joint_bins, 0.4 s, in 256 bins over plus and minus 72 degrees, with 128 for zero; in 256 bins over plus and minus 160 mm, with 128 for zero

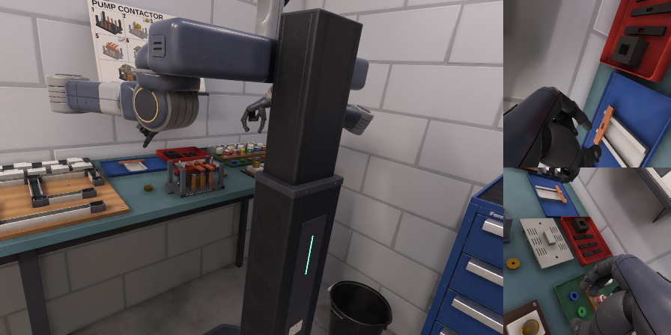R joints 89 83 -69 113 100 -76 -12, 399 -305 180, 0 0 -100, 82 58 0, 37, tips 15 21 124, 24 73 126, 6 73 125, -10 40 66, -22 39 59. L joints 21 87 -91 91 44 -81 44, 574 78 109, 16 40 -90, -93 36 0, 11, tips 15 -28 124, 15 -65 126, 7 -43 74, -10 -40 66, -21 -39 60. Torso joints 539. Base. Camera -472 450 390, 71 -63 -31, -63 -77 9

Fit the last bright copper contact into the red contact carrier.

128 128 128 128 128 128 128 100 128 128 128 128 128 128 128 128 128 128 128 128 128 128 128 113 124 127 91 126 126 135 29 128 128 128 128 128 128 128 128 128 128 128 128 128 128 128 128 128 128 128
